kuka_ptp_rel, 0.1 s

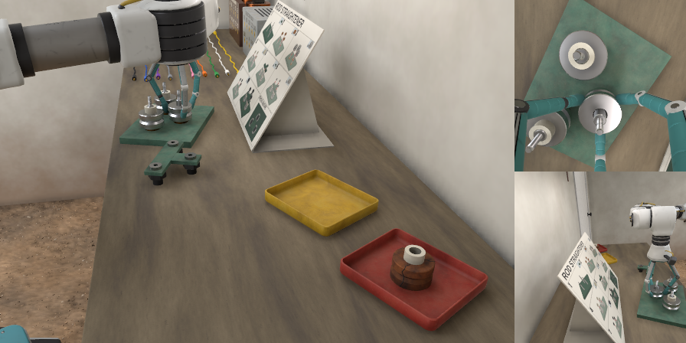R joints 100 18 -88 75 -88 94 -78, 601 24 47, 0 0 -100, 70 -71 0, 50, tips 0 -31 198, 27 16 199, -27 16 199. Torso joints 255. Base. Camera 72 -1002 465, 53 71 -46, 80 -60 0

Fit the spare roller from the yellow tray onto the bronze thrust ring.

GRIP(34.2)
